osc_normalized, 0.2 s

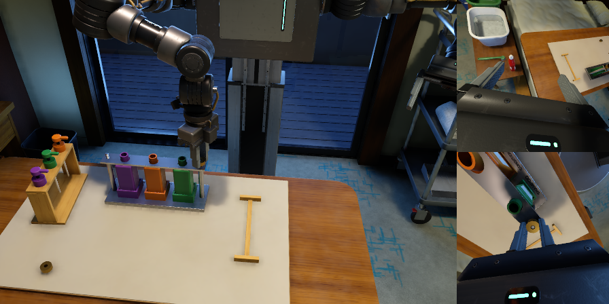R 479 -112 157, 1 0 -100, -90 44 -1, 24. L 480 428 347, 69 -34 -64, -42 -91 3, 110. Base. Camera 1289 56 820, -79 -9 -61, -12 99 1

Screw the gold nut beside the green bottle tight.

[0.000, 0.000, 0.000, 0.000, -0.001, -0.648, 0.69, 0.000, 0.000, 0.000, 0.000, 0.000, 0.000, -1.00, 0.000, 0.000, 0.000]
